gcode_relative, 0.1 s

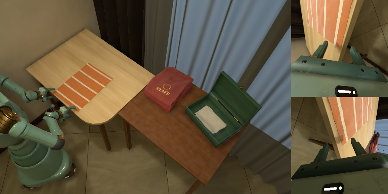R 404 -139 18, 76 0 -64, 64 0 76, 70. L 404 117 17, 76 0 -65, -65 0 -76, 71. Base. Camera 98 -1123 1615, 41 34 -84, 66 -75 2

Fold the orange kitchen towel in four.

T1 G91 G1 X0.2 Y-1.6 Z-6.5
T2 G91 G1 X1.3 Y-1.7 Z-5.8
